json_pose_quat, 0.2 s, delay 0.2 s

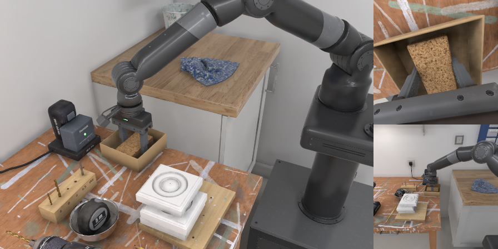R 578 511 24, 0 0 -100, 100 -7 0, 61. Camera 97 1150 647, 36 -74 -57, -90 -43 0
{"arm": {"position": [0.578, 0.511, 0.024], "rotation": [0.000, -0.732, -0.682, -0.003], "gripper": 0.061}}

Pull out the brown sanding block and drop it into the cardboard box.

{"arm": {"position": [0.578, 0.512, 0.024], "gripper": 0.076}}
